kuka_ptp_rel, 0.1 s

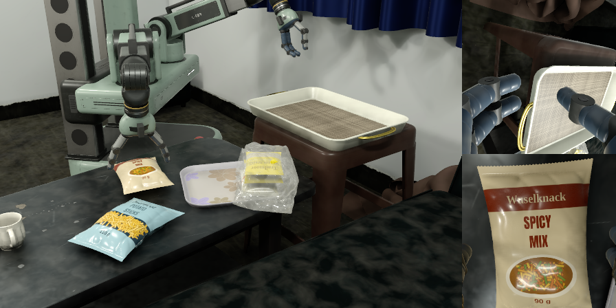R joints 67 93 150 -3 -106 -102, 242 -648 484, -13 19 -97, 83 56 0, 126, tips 0 -75 145, 12 74 147, -12 74 147. L joints -11 110 58 15 -78 155, 603 2 653, 46 -35 -82, 66 -49 57, 34, tips 0 26 145, 12 -25 147, -12 -25 147. Torso joints 181. Camera 739 -1762 1020, -20 89 -40, 98 21 -2

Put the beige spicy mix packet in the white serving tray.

R: PTP_REL {A1 0.04, A2 -0.93, A3 0.6, A4 0.00, A5 0.93, A6 0.00}
R: GRIP(125.9)
L: GRIP(34.3)
